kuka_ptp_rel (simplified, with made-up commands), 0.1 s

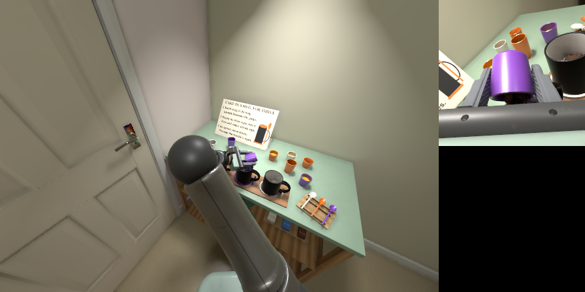R joints -50 41 -36 109 -61 66 -22, 548 -31 158, 23 -94 -24, -93 -14 -34, 51. Torso joints 424. Camera 18 147 667, 78 -2 -63, -3 -100 0

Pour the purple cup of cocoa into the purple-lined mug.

PTP_REL {A1 -0.66, A2 1.94, A3 -0.50, A4 -0.65, A5 -0.92, A6 2.36, A7 0.04}
GRIP(41.2)
